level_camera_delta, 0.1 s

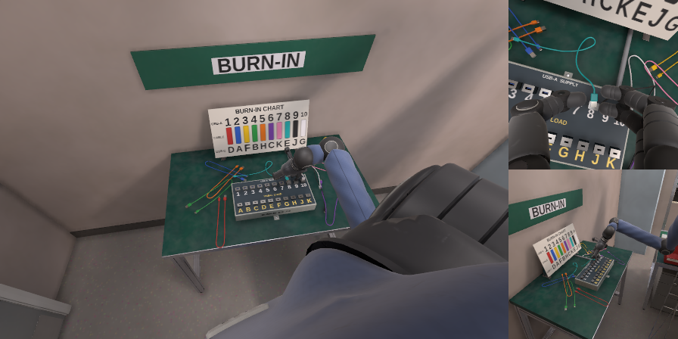R 149 843 674, -11 89 44, 93 -7 36, 20, tips 0 -22 159, 15 21 160, -15 20 160. Base. Head -35 50. Camera 951, 0 77 64, 100 0 0

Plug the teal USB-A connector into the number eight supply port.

R500500500500500500501t500500501i500500500m500500500 B500500500 E501500
